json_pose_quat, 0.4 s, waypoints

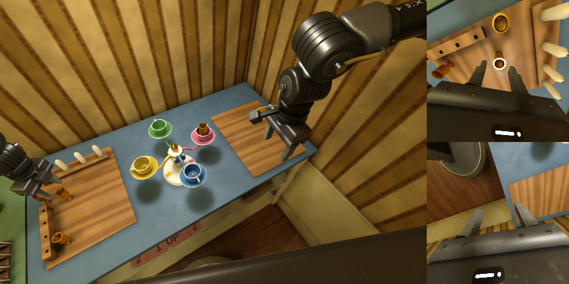R 410 -235 1080, 0 0 -100, 97 24 0, 70. L 494 504 868, 1 0 -100, 98 -21 1, 48. Base. Camera 123 -12 1530, 59 -9 -80, -16 -99 0
{"right": {"position": [0.410, -0.235, 1.080], "rotation": [0.001, 0.618, 0.786, 0.001], "gripper": 0.070}, "left": {"position": [0.494, 0.504, 0.868], "rotation": [0.002, 0.776, 0.630, 0.002], "gripper": 0.048}, "base": [0.000, 0.000, 0.000]}

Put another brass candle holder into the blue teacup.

{"left": {"position": [0.498, 0.501, 0.827], "rotation": [0.001, 0.780, 0.626, 0.002]}}
